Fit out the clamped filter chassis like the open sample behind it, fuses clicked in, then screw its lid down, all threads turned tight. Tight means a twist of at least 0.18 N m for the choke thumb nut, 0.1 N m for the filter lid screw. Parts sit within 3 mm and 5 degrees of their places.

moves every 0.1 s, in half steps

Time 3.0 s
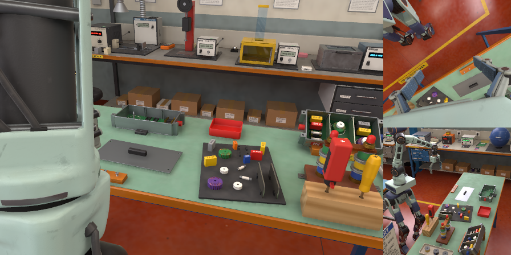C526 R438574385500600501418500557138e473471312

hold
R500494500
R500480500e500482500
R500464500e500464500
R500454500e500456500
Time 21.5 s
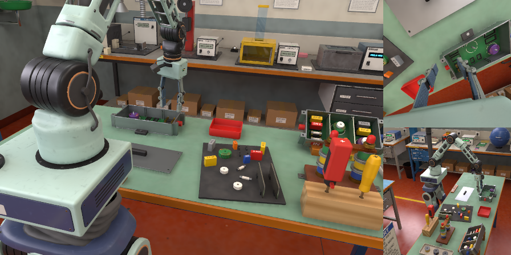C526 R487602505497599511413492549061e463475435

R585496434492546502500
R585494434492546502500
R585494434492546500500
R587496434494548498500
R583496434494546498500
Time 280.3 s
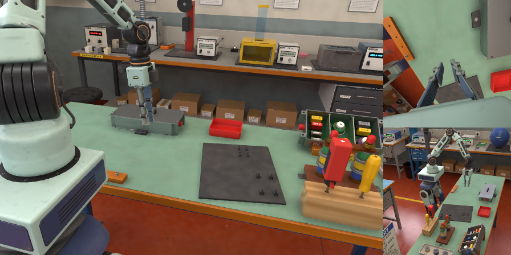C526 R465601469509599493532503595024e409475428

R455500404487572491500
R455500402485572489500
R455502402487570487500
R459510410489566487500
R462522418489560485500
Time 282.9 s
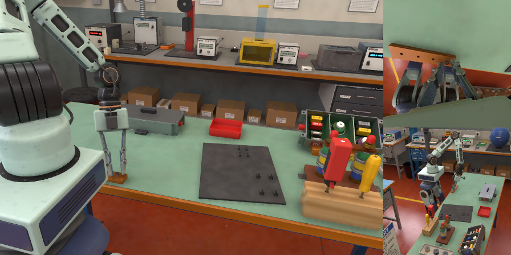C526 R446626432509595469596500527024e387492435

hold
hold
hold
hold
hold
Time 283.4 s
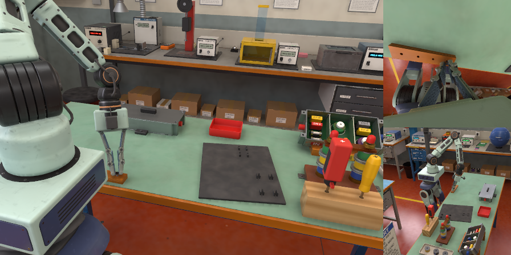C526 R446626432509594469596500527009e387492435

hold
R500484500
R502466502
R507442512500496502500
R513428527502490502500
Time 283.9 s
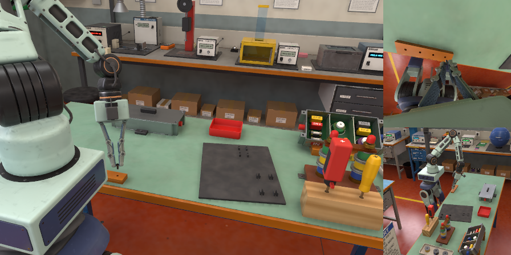C526 R447617434509595470596500529009e386488431

R525432551502480502500
R538448568502472502500
R547462586502468502500
R551474591502464502500
R551478593504462500500
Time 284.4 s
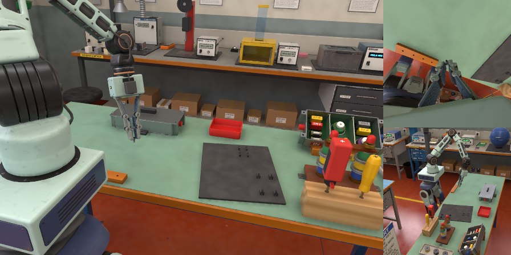C526 R459605454515596475584501554009e391484430

R549478596504464500500
R549478594504464500500
R551478593502462500500
R551478591502462498500
R551476593502464498500e530520528
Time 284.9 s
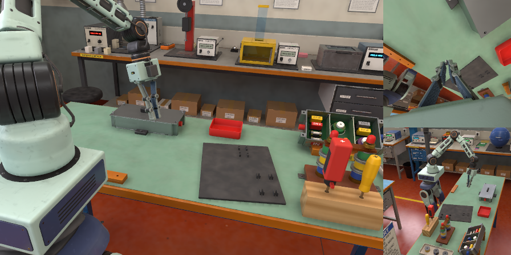C526 R472598479523596482560500580009e400487438

R549478594502464498500e532522530
R549482592502464498500e536524530
R547496588502466496500e538530532
R544514582500468496500e538536534
R538540568500472496500e534544536
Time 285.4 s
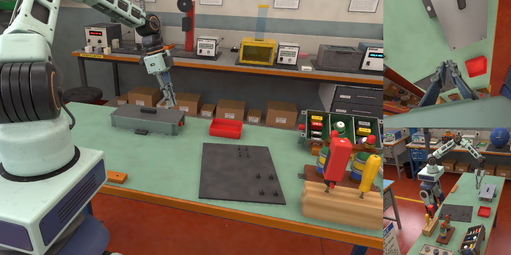C526 R485597503530595489533500595009e410496447

R529560553502478498500e526548533
R516562531502488498500e515540523
R507552514502494498500e507528516
R502538504
R500524500
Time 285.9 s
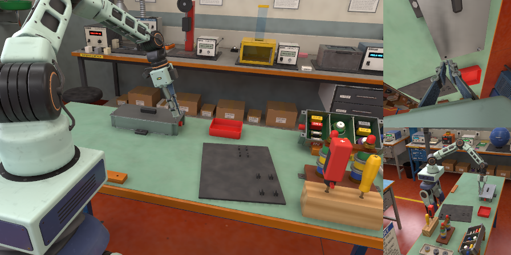C526 R489611509532594493524499597009e415506453

hold
hold
R500500500
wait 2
R498504500
R498508500
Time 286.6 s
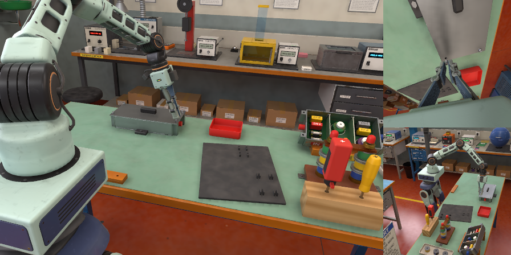C526 R488612509532594493524499597009e415506454

R498512500
R498514500
R500516500
R500516500
R500510500
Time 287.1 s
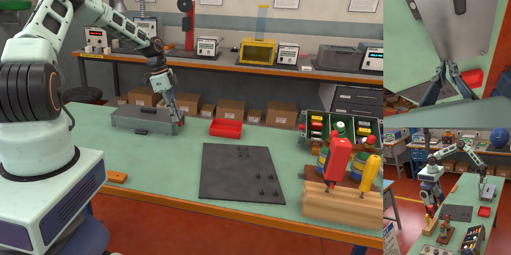C526 R488615509532594493525499597010e415508455

hold
hold
R500504500500500500510
hold
hold
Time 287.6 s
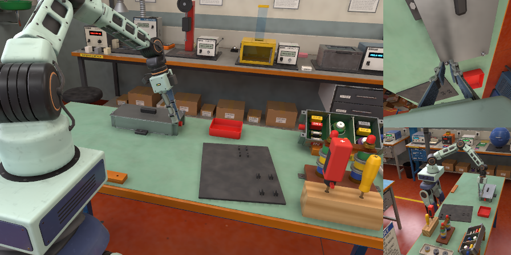C526 R488616509532594493525499597019e415509455

hold
R502502500
hold
hold
hold
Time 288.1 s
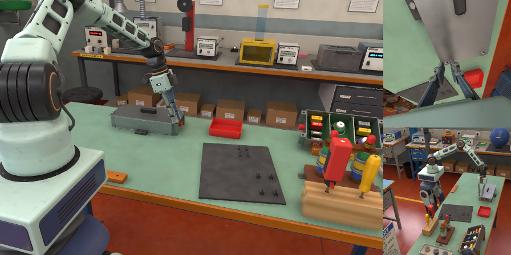C526 R488616509532594493525499597019e415509455

R502486498
R504468496
R515444485
R528430470500500502540
R548436453
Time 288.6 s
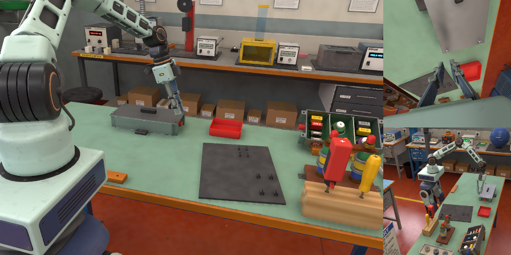C526 R491605505532595493524499597020e416501451

R563448439500500502500
R569456432500500504500
R568460430
R568460430500500502500
R570460430500500504500
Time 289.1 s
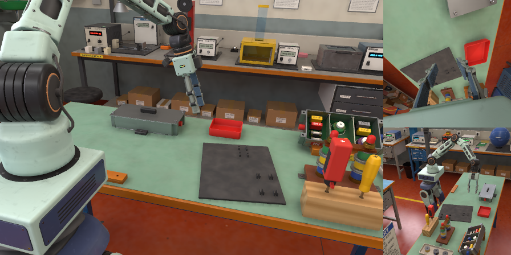C526 R511592485529596494524499597060e426488443

R568460430
R568462430e537476476
R570460430500500502500e539478474
R570460430500500504500
R572460430
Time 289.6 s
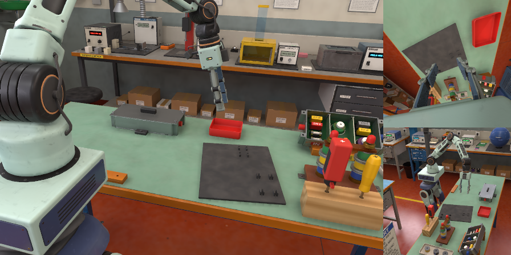C526 R528582468526596494524499597060e438480435

R568460430500500502500
R568460430500500502500
R572460428500502504500
R570462430
R571462432500500502500
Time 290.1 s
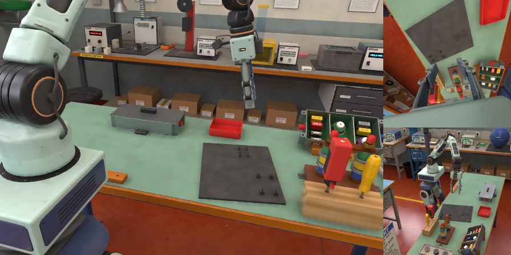C526 R547572449523597495525499597060e451477427

R570460430500500502500
R568462430500500502500
R570460430500500502500
R570460430502500502500
R571462432502500502500
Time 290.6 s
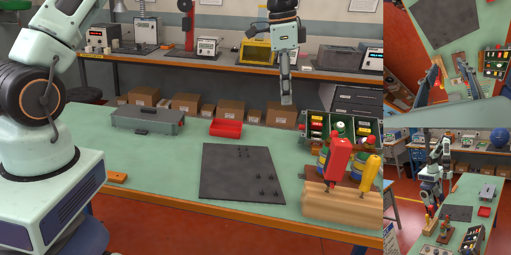C526 R568559428521598496525499597060e465478419

R570462430500500502500
R570464430500500502500
R570470430500500502500
R569490432500500502500
R565514436502500502500
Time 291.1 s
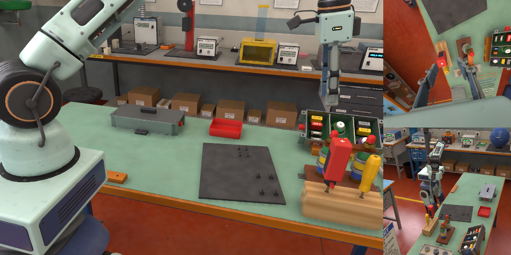C526 R586553409518598495525500597060e484486409

R553540449
R542556458500500500500
R525560477
R513552489e510520507
R504536496
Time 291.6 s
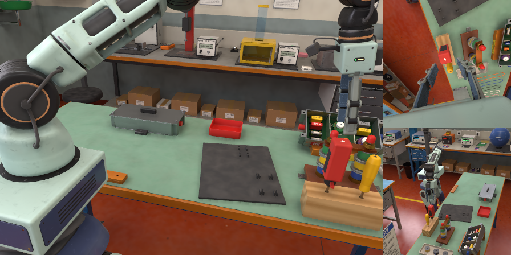C526 R594566401517598496525500597060e494496404

R500522500
R500510500
hold
hold
hold
R498512498
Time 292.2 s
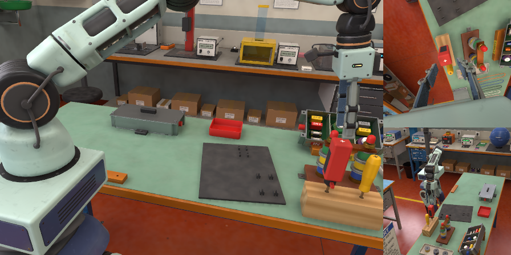C526 R594569401517598496525500597060e494496405

R498526496
R500540494
R500548494
R500554494500498500500
R500552498
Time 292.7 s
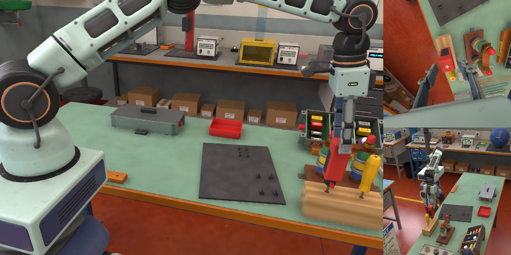C526 R594579399517598496524500597060e495498406

R500546500
R500536500
R500524500
R500514500
hold
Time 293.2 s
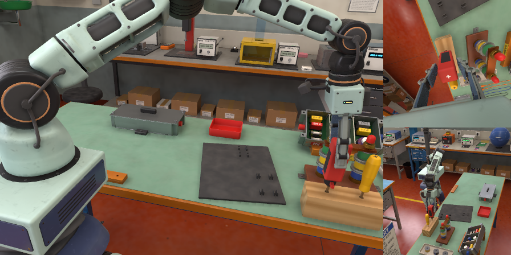C526 R594588399517598496524500597060e496501407

R498502500
R500500500500500500470
R500500500
hold
hold
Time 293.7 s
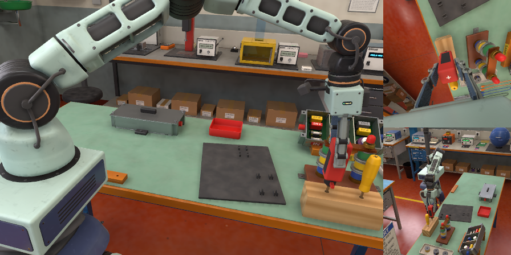C526 R594588399517598496524500597041e496501407

hold
hold
hold
hold
R500482500
